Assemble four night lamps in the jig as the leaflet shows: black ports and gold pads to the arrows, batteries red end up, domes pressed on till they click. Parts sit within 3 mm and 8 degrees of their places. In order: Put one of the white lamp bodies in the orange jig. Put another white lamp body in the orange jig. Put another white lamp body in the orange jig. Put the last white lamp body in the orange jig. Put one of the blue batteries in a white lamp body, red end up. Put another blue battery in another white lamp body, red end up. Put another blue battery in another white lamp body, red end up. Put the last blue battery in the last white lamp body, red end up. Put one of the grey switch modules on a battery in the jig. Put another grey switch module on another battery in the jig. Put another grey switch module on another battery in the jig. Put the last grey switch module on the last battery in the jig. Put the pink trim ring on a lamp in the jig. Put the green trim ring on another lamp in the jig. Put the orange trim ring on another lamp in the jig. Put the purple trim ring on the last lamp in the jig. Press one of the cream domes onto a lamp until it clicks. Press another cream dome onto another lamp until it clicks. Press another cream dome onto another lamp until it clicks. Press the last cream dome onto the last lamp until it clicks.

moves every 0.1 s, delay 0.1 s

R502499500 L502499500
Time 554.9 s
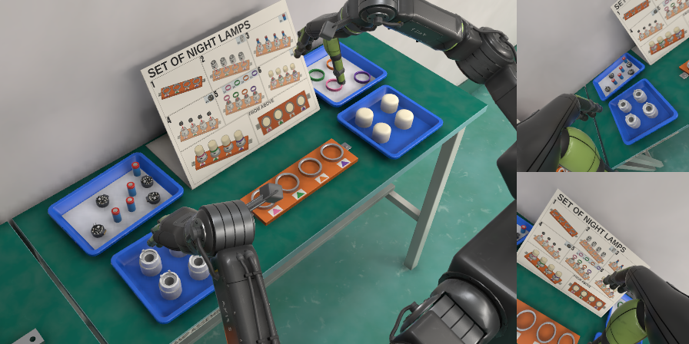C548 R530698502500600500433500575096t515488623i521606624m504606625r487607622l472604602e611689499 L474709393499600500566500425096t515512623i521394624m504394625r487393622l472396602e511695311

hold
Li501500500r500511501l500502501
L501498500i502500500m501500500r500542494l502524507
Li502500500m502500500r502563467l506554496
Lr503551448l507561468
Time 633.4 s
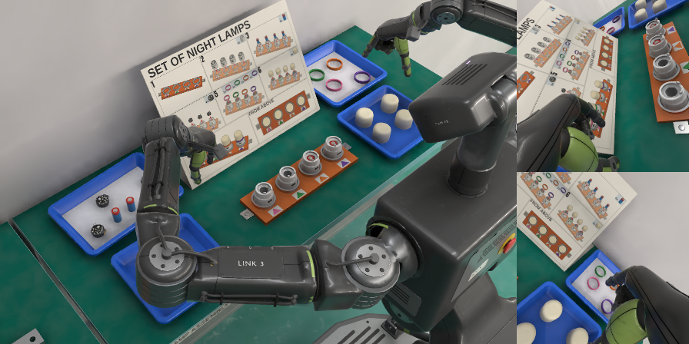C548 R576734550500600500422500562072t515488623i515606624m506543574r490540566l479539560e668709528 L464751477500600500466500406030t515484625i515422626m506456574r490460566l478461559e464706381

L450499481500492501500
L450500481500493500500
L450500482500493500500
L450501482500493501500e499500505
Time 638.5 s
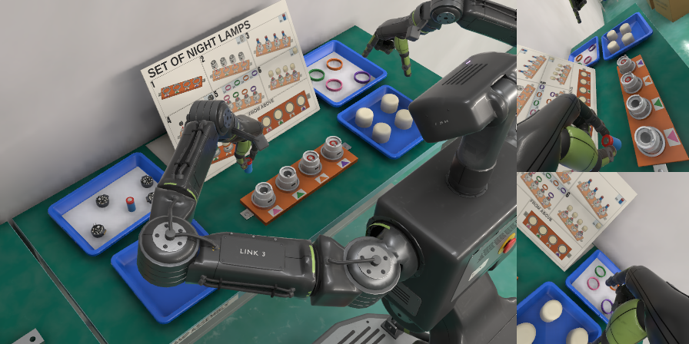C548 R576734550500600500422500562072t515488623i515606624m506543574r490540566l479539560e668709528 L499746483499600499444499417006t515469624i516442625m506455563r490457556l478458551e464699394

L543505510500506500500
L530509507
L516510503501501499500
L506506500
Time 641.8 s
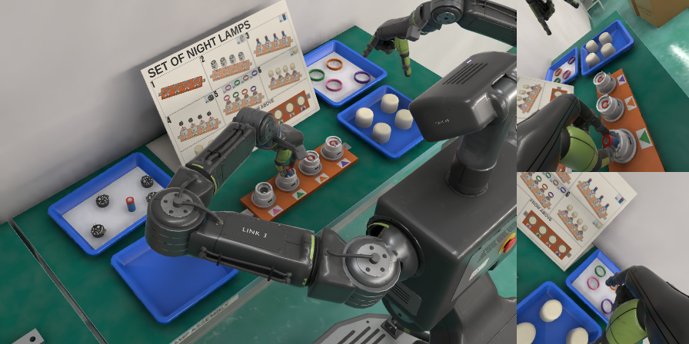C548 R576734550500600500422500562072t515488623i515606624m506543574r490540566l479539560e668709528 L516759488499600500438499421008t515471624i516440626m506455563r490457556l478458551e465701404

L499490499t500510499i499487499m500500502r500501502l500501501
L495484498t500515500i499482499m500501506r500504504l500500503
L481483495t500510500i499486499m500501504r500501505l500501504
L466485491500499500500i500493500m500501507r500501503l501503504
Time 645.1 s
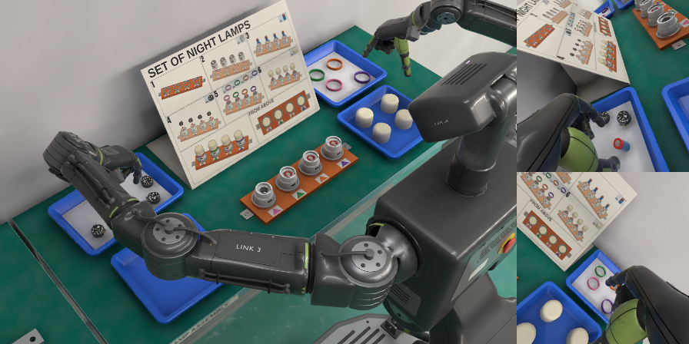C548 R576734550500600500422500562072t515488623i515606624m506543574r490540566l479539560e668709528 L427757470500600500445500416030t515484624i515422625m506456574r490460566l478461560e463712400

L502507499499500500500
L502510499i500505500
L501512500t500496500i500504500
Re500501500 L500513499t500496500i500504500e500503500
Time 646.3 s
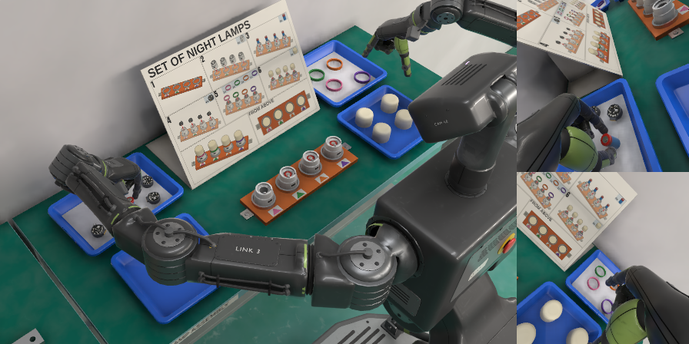C548 R576734550500600500422500562072t515488623i515606624m506543574r490540566l479539560e668709528 L428766470500600499445499416009t515471624i516438626m506456574r490460566l478461560e463715399

L500498499t499496500i500505500
L500491499t500498499i500503499
L502481500t500493498i501507497m500500498r500500498l501500498
L511471501500501500500t502489497i502511496m500500497r500500497l501500497
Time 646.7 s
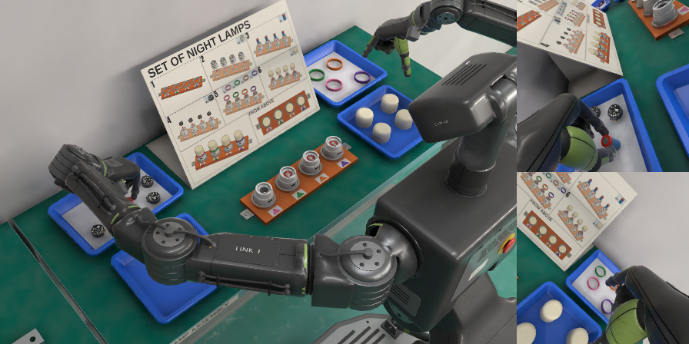C548 R576734550500600500422500562072t515488623i515606624m506543574r490540566l479539560e668709528 L427764470500600499445499416006t515470625i515440626m506456574r490460566l478461560e463714399

L521466501500502500500t502488497
L535469502500504500500m500500497r500500497l501500497
L546477503500505500500m500500497r500500497e500487478
L551486503500506499500m500500497l501500498
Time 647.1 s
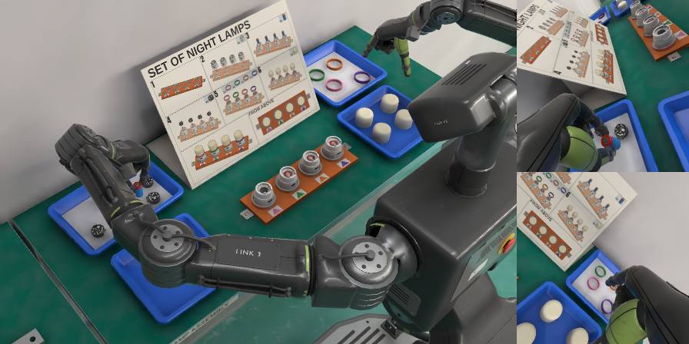C548 R576734550500600500422500562072t515488623i515606624m506543574r490540566l479539560e668709528 L439751471499600499442499419005t515469624i516441625m506456571r490460562l479461556e463708391

L553491503500506499500m500500497r500500497l500500498
L554494503500505499500
L554494504500505499500m500500497r500499497l500500498
L555494504501506499500e501494495
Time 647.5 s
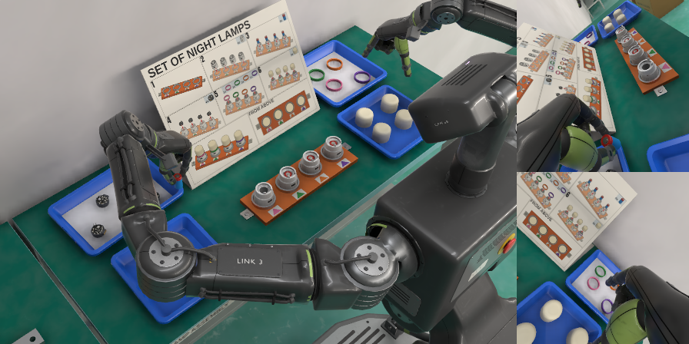C548 R576734550500600500422500562072t515488623i515606624m506543574r490540566l479539560e668709528 L462748472500600499435499424005t515468624i516441625m507456567r490460559l479461554e463707385

L555495503501506500500m500500497l500499498
L554495503500505500500
L553497503500505499500m500499497r499499499
L550500503500505499500
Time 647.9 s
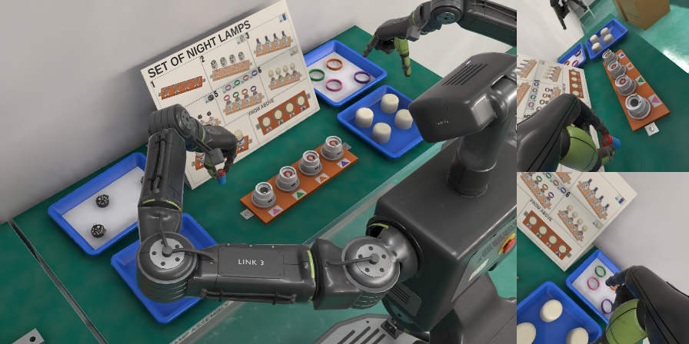C548 R576734550500600500422500562072t515488623i515606624m506543574r490540566l479539560e668709528 L485746474499600499429499429005t515468624i516441625m507456564r490459557l479460552e463704386

L544504503500504499500l500499499e500496510
L530508501r500499499e500498507
L516509500e500500504
L506507499
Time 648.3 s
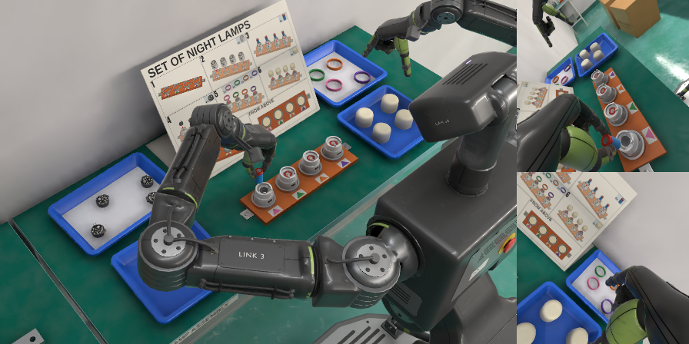C548 R576734550500600500422500562072t515488623i515606624m506543574r490540566l479539560e668709528 L501749475500600499426499433006t515468624i516441625m507455562r490458556l478459551e463703389

hold
hold
hold
hold
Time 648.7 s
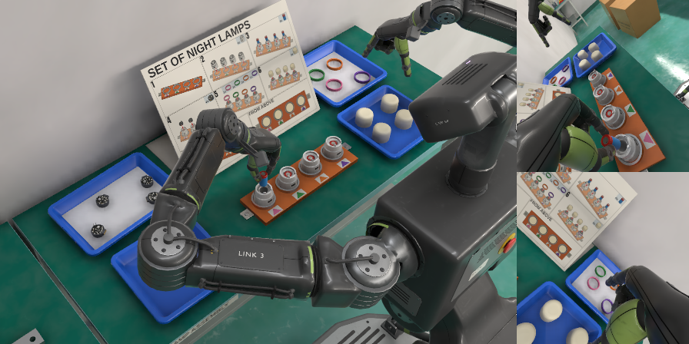C548 R576734550500600500422500562072t515488623i515606624m506543574r490540566l479539560e668709528 L502750475500600499426500433006t515468624i516441625m507455562r490458556l478459551e463704389

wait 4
L500501498
L501504498500501501500
L501507498
L501509499
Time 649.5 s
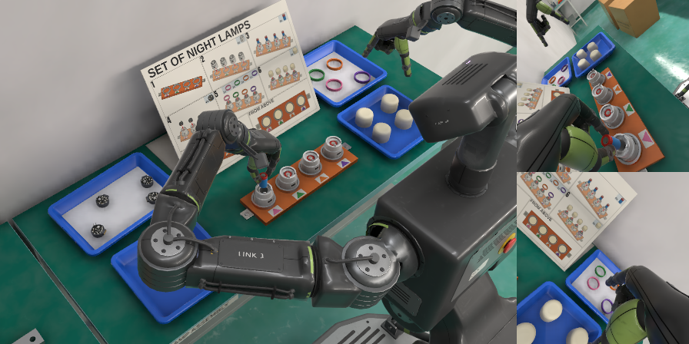C548 R576734550500600500422500562072t515488623i515606624m506543574r490540566l479539560e668709528 L502752475499600499425499433006t515468624i516441625m507455562r490458556l478459551e463704389

L500509499
L500509499
L500509498
L500508498
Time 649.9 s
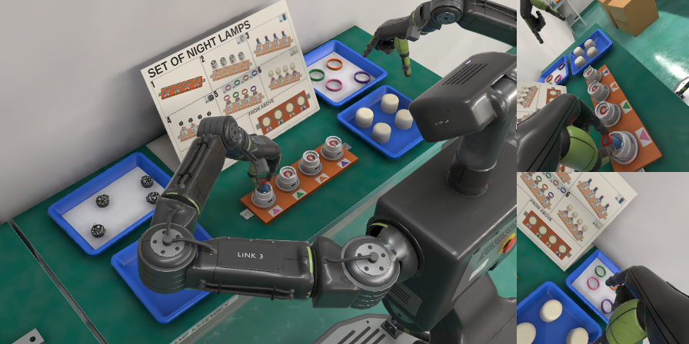C548 R576734550500600500422500562072t515488623i515606624m506543574r490540566l479539560e668709528 L502757475499600499425499433006t515468624i516441625m507455562r490458556l478459551e463706389

L500505499
L500503500
hold
hold
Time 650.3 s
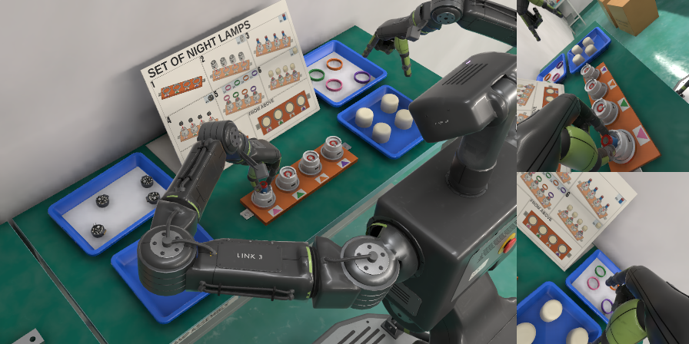C548 R576734550500600500422500562072t515488623i515606624m506543574r490540566l479539560e668709528 L502758475499600499425499433006t515468624i516441625m507455562r490458556l478459551e463707390

hold
L501499498t501494498i501505498
L501500498t501500500i500501500
L500499499t500502500i500498500
L500497499t500504500i500496500
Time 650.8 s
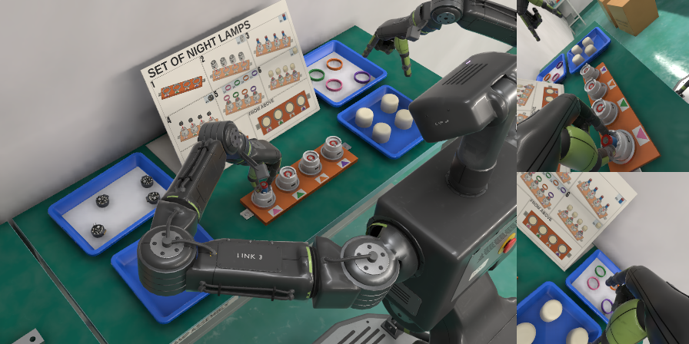C548 R576734550500600500422500562072t515488623i515606624m506543574r490540566l479539560e668709528 L502759475499600499425499433007t516469624i516439626m507455562r490458556l478459551e463707389

L498490499t500510500i500489500m500500502r500501502l500501501
L494484498500499500500t499520500i499478500m500503504r500503503l500502505
L480483494500496500500t499516500i499482500m500501508r500501506
L464487490500493500500t500510500m500502508r500501504e501497480
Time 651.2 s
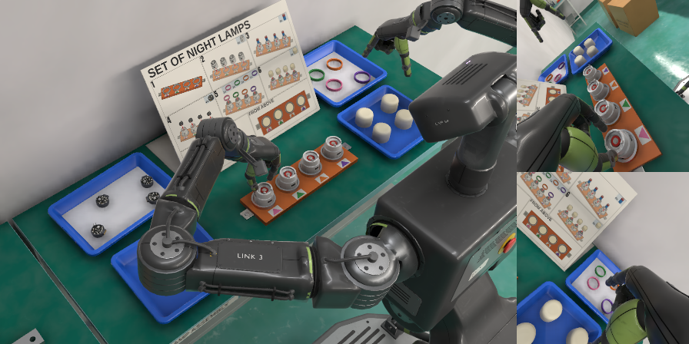C548 R576734550500600500422500562072t515488623i515606624m506543574r490540566l479539560e668709528 L500754475499600499426499432029t515484625i515423626m507457565r490460559l478461554e463706387

L453493487501490500500m500500506r500500503l501500502e502499477
L449498486500489500500m500500504r500500502l501500502e502503477
L447501486500488500500r500500502e502505481
L447501487500488500500r500500502l500500502e502504484
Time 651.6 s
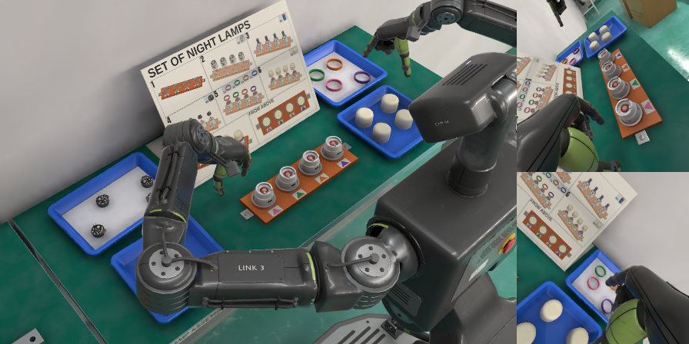C548 R576734550500600500422500562072t515488623i515606624m506543574r490540566l479539560e668709528 L479752470500600500437500422037t515490625i515417625m507457573r490460563l479461557e464707378

L448502486500488501500r500500502e502503487
L448502486500488501500r500500502l500500502
L448502487500488501500
L447502487500488500500r500500501
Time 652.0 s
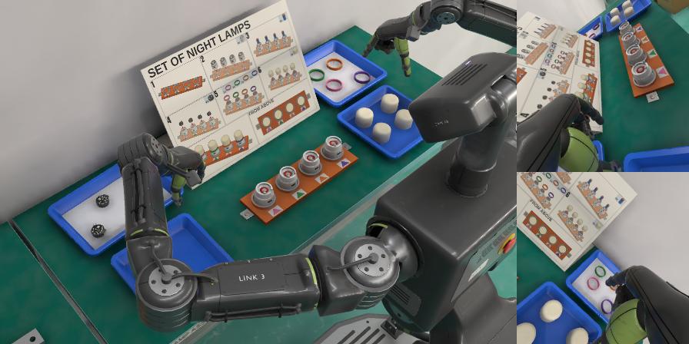C548 R576734550500600500422500562072t515488623i515606624m506543574r490540566l479539560e668709528 L456753464500600500453500412037t515490625i515417625m507457574r490460565l478461559e464709373

L448502487500489500500
L447502487500489501500e499500506
L448503487500488501500e498499510
L449504487500488501500e498501513
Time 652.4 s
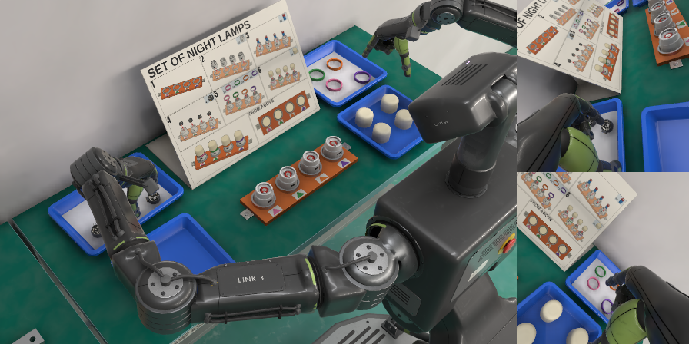C548 R576734550500600500422500562072t515488623i515606624m506543574r490540566l479539560e668709528 L433754459500600500468500405037t515490625i515417625m507457574r490460566l478461560e464709376

L454507488500490501500e497504517
L460509490500492501500e497505520
L472512493500495501500e498505517
L485512496
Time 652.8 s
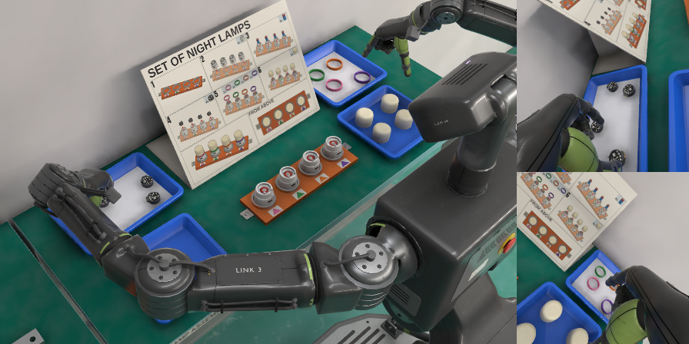C548 R576734550500600500422500562072t515488623i515606624m506543574r490540566l479539560e668709528 L414758454501600500482500402037t515490625i515417625m507457574r490460566l478461560e463711384

L495506498
L500501500
L501499500
hold
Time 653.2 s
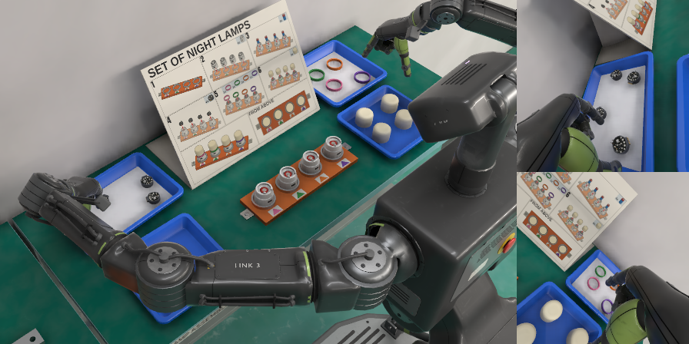C548 R576734550500600500422500562072t515488623i515606624m506543574r490540566l479539560e668709528 L411761454500600500483500401037t515490625i515417625m507457574r490460566l478461560e463712385

hold
hold
hold
L501498500
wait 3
L502502499501504500500t500489500i500511500
L503505498501507499500t500497500i500503500
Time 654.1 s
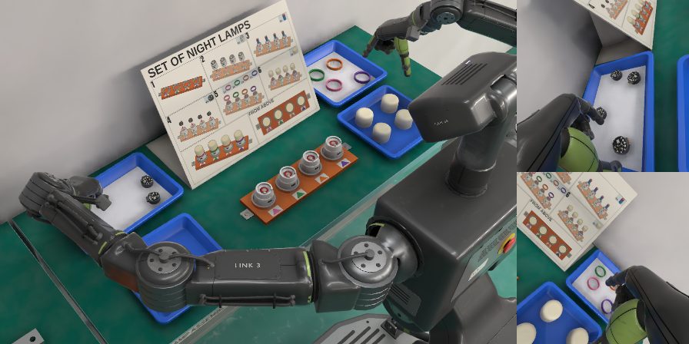C548 R576734550500600500422500562072t515488623i515606624m506543574r490540566l479539560e668709528 L411761454500600500482500402037t515489625i515417625m507457574r490460566l478461560e463713386

L502509498501505499500t500493499i501507499m500500498r500500498l501500498
L501511499500502500500t500497500i500505500m499500500r500500501l501500500
L501512499i500505500r500500501
L501511499t500497500r500500501l500500501
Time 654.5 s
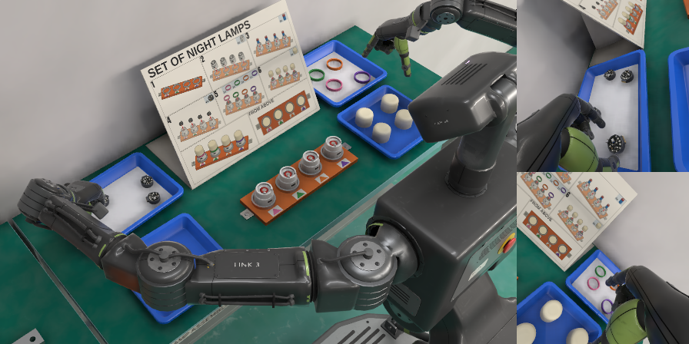C548 R576734550500600500422500562072t515488623i515606624m506543574r490540566l479539560e668709528 L412766453501600501476501403025t515481624i515427625m506457573r490460566l479461559e462715387

L501510499i500503500
L501509499t500493499i500507499m500499499r500500498l500500499
L501507500t500498500i500502500m500499501r500500499l500499500
L501504500i500499500r500500501l500500501
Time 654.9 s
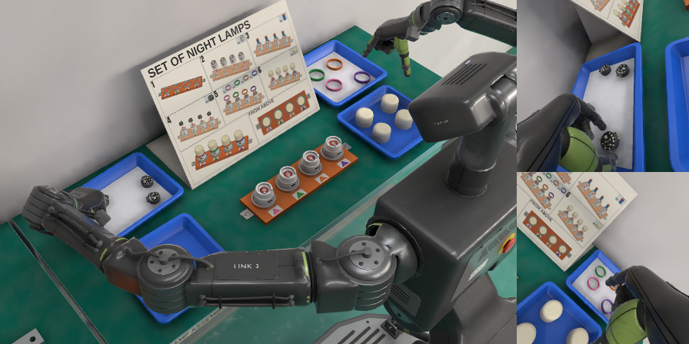C548 R576734550500600500422500562072t515488623i515606624m506543574r490540566l479539560e668709528 L412770453501600501476501403018t515477624i515431625m506457573r490460565l479461559e463717387

Lr500500501l500500501
hold
L500499499
hold
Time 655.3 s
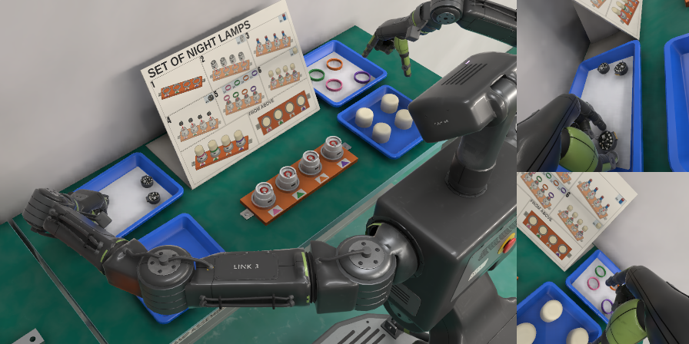C548 R576734550500600500422500562072t515488623i515606624m506543574r490540566l479539560e668709528 L412771453500600501476501403020t515477624i515429625m506456574r490460566l479461560e463717387

L501499500
Lt500495500i500504500
hold
Lt500495500i500505500
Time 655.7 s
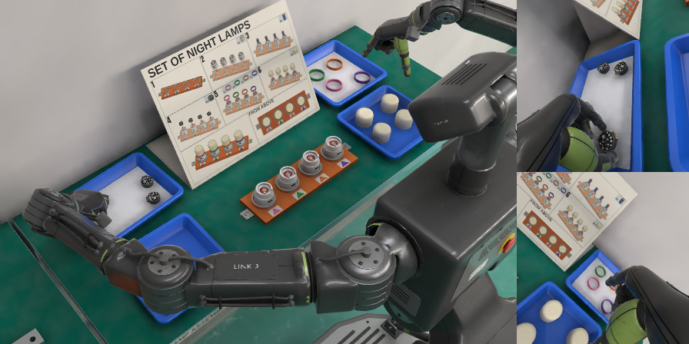C548 R576734550500600500422500562072t515488623i515606624m506543574r490540566l479539560e668709528 L412771453501600501476501403015t515474624i516431625m506456574r490460566l479461560e463718387

Lt500499500i500501500
Lt500495499i500505499m500500499r500500499l500500499
Li500506499m500500497r500500497l501500497
Li500505499
Lm500500497r500500497l501500497
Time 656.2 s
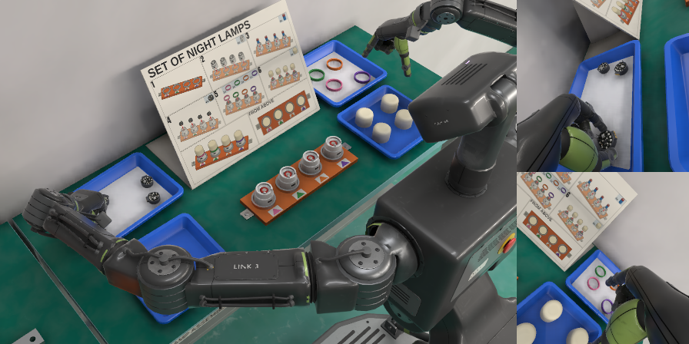C548 R576734550500600500422500562072t515488623i515606624m506543574r490540566l479539560e668709528 L412771453500600501476501403013t515473624i515433625m506456572r490460564l479461558e463718387

Lm500500497r500499498
L501497499r500499498l500499498
L501495499
L501488500
